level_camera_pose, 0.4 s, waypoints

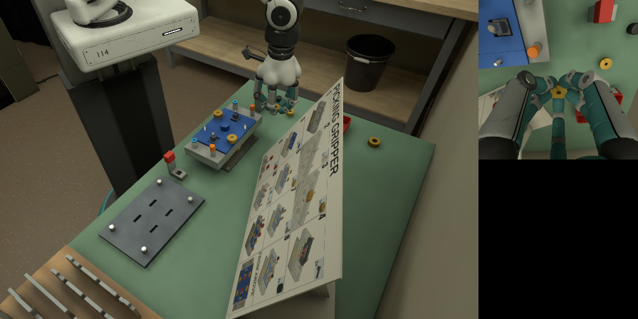R 87 537 691, -1 100 0, 100 1 -4, 19, tips 0 -16 146, 16 -6 145, 10 15 146, -10 15 146, -16 -5 146. Base. Camera 636, -1 73 68, 100 2 0
R522634423499600500600501496019t500500500i500500500m500500500r500500500l500500500 B500500500

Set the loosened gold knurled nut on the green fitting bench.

R523637424500600500599500485004t500514492i481508488m487483487r511481487l520509487
